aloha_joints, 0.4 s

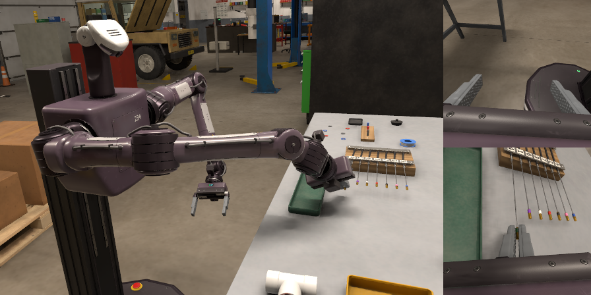R joints 99 10 -106 50 -29 28 -125, 733 87 893, 36 71 -61, 89 -7 44, 5. L joints -27 99 -39 118 5 38 -155, 264 230 654, 15 -87 -47, -99 -12 -10, 110. Torso joints 545. Camera 755 -873 1343, -34 88 -34, 94 34 -5
[-0.465, 1.736, -0.689, 2.054, 0.081, 0.670, -2.703, 1.00, 1.720, 0.167, -1.842, 0.875, -0.508, 0.480, -2.184, 0.04, 0.545]

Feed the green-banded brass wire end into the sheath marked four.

[-0.465, 1.737, -0.690, 2.054, 0.082, 0.670, -2.703, 1.00, 1.716, 0.112, -1.837, 0.859, -0.498, 0.422, -2.160, 0.00, 0.545]
